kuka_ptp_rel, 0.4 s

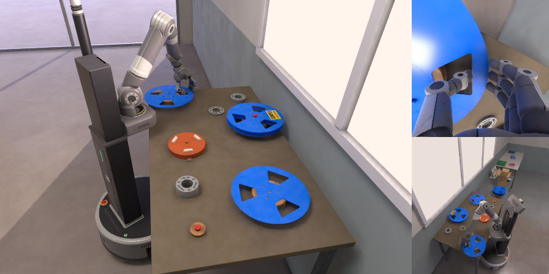R joints 18 29 49 121 -72 44 72, 555 171 44, 32 -5 -95, 93 -15 32, 30, tips 0 -27 175, 30 25 177, 0 27 178, -30 25 177. Torso joints 708. Base. Camera -477 -1288 937, 51 62 -59, 78 -63 1

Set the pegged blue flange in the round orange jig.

PTP_REL {A1 0.34, A2 -0.33, A3 0.39, A4 -0.10, A5 0.59, A6 0.25, A7 -0.68}
GRIP(14.7)
SET_thumb({thumb_x 0.0, thumb_y 2.0, thumb_z -0.3})
SET_index({index_x 0.0, index_y -4.1, index_z -0.7})
SET_middle({middle_x 0.0, middle_y -4.0, middle_z -0.4})
SET_ring({ring_x 0.0, ring_y -3.6, ring_z -0.7})
